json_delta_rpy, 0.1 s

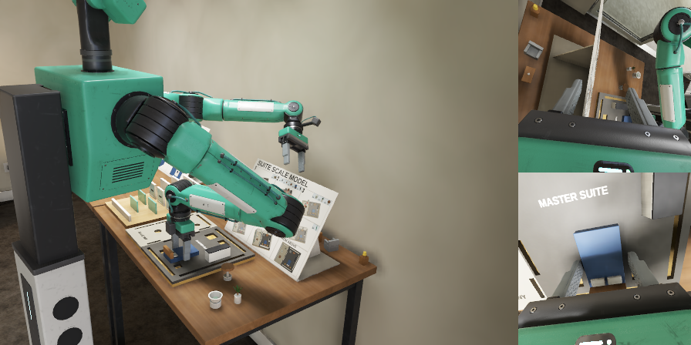R 270 -25 38, -1 1 -100, -12 -99 -1, 70. L 635 -171 301, -47 -52 -71, -86 11 50, 68. Base. Camera -410 -1091 757, 65 68 -33, 73 -68 3

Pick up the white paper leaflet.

{"right": {"position": {"x": -0.2, "y": 0.2, "z": 20.0}}, "left": {"position": {"x": -0.7, "y": 0.6, "z": -15.3}}}
